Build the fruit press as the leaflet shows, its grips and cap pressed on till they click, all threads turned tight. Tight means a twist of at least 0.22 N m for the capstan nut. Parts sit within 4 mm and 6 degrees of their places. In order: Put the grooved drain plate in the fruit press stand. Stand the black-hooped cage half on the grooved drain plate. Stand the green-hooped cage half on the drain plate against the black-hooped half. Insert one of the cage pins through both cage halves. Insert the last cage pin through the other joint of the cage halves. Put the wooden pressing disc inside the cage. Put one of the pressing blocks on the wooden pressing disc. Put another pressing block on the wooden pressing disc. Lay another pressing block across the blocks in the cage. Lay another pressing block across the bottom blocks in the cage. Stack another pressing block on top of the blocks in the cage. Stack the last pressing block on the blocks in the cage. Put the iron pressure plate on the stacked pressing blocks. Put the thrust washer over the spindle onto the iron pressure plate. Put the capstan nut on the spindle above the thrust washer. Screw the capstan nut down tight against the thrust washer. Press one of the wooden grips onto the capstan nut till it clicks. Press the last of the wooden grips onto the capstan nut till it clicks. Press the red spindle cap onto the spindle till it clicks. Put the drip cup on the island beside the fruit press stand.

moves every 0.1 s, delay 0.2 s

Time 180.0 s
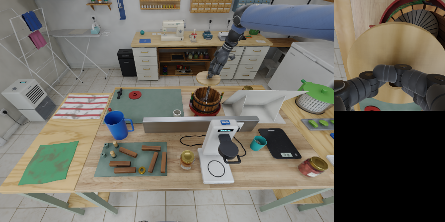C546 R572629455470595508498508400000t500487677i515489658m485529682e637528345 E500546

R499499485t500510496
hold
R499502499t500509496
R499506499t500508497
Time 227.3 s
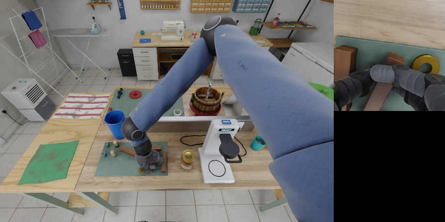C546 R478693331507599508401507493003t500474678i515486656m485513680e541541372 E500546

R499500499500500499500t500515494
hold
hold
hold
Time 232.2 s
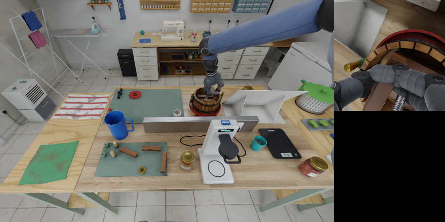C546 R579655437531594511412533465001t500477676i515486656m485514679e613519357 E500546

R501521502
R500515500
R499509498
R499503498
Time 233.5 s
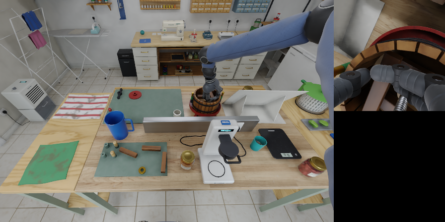C546 R580667438531595510413532463024t500457675i515486656m485520679e612526359 E500546

hold
Rm500499499
Rm500500499
hold
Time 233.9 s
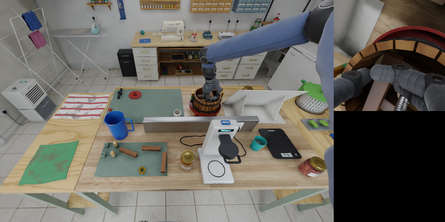C546 R580667438531595510413532463014t500465677i515486656m485518679e612526359 E500546

hold
R498490499e497495500
R499481498
R499471498
R499468497
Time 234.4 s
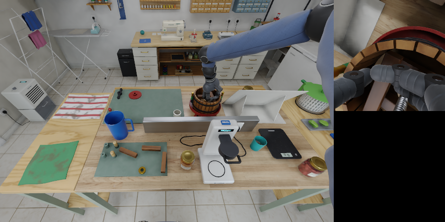C546 R580662438531595510413532463014t500466677i515486656m485518678e612523358 E500546

R499472497
R499479497
R499489499
hold
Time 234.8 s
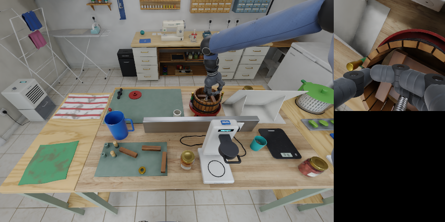C546 R580652437531595511413532463014t500466677i515486656m485518678e614517356 E500546

hold
hold
R492489494500498500500
R484482487500496501500
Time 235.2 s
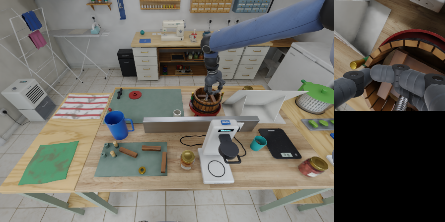C546 R580652438531595510413532463014t500466677i515486656m485518678e614517356 E500546

R469488477500493501500e498490498
R456500468499490502500e494495501
R448506465499487503500e493500503
R446508463499487503500e493503504
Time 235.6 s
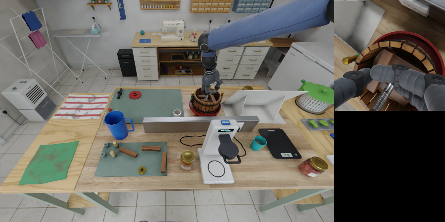C546 R568648429528595513417531454014t500466677i515486656m485518678e613512355 E500546

R446508462499487503500e490503506
R446508462499487504500e489503506
R446508462499487504500e486504507
R445508461498486504500e482507509
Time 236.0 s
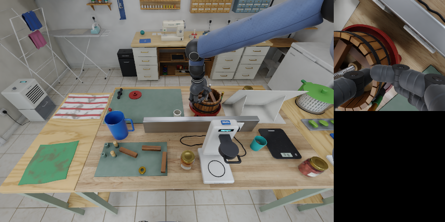C546 R546652414521596518426527439014t500466677i515486656m485518678e609512357 E500546

R446507462498486503500e481508510
R445507462498487503500e479506510
R446508463498487503500e476509511
R446507462498487503500e473509511
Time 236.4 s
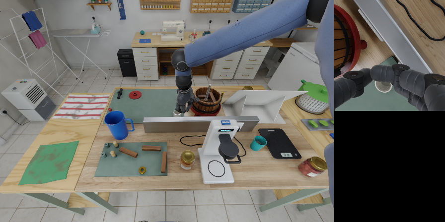C546 R523656399513597519438523425014t500466677i515486656m485518678e599513361 E500546

R446507462497487503500e471507510
R446507462497486503500e469509510
R447508463498486503500e468511510
R446508463498487503500e466512510
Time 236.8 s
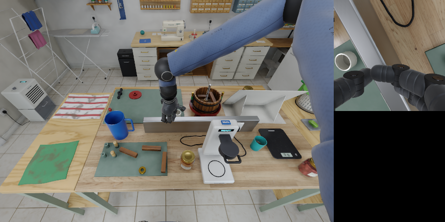C546 R498660381505598518456518412014t500466677i515486656m485518678e585516366 E500546

R446508463497487503500e462511508
R446507463497487503500
R446507463497487503500
R447508463497487502500
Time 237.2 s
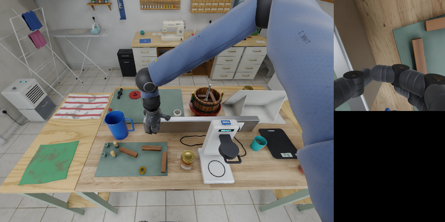C546 R475663366498599515473514405014t500466677i515486656m485518678e567520369 E500546

R448513463497487502500e456517504
R452520466498488502500
R463531475498490501500
R476539483499493501500
